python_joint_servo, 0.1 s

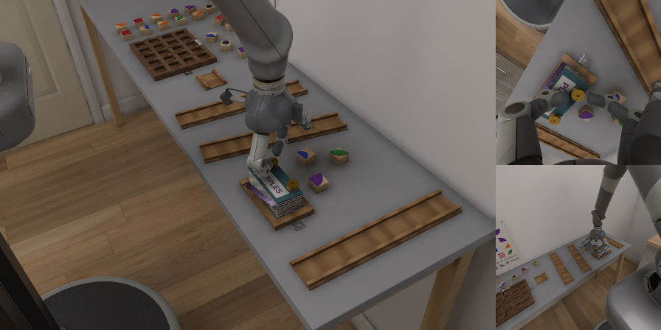R joints 15 45 0 104 -9 36 -67, 577 -137 70, 0 0 -100, 73 68 0, 29, tips 0 -28 158, 30 125 157, 0 25 161, -30 125 156. Torso joints 886. Camera 297 -844 723, 23 72 -66, 93 -36 -7
arm.servo_j([0.258, 0.790, -0.001, 1.820, -0.156, 0.620, -1.169])
arm.gripper.move(0.029)
arm.move_thumb(0.000, -0.028, 0.158)
arm.move_index(0.030, 0.125, 0.157)
arm.move_middle(0.000, 0.025, 0.161)
arm.move_ring(-0.030, 0.125, 0.156)
torso.move(0.886)

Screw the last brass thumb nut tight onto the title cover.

arm.servo_j([0.257, 0.790, -0.003, 1.819, -0.153, 0.621, -1.163])
arm.gripper.move(0.025)
arm.move_thumb(0.000, -0.024, 0.158)
arm.move_middle(0.000, 0.021, 0.161)
